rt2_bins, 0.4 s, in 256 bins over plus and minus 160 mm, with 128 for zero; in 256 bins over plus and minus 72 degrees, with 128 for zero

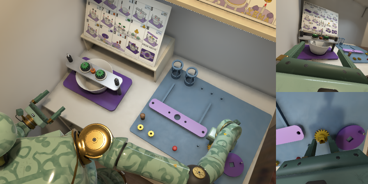R -3 -708 876, 0 0 -100, -77 -64 0, 38. L 391 -64 978, 48 -88 4, -88 -48 -1, 110. Base. Camera -190 -333 2025, 43 -9 -90, -29 -96 -4

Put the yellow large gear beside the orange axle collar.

0 128 128 125 128 128 128 255 128 128 128 128 128 128 0 128 128 128
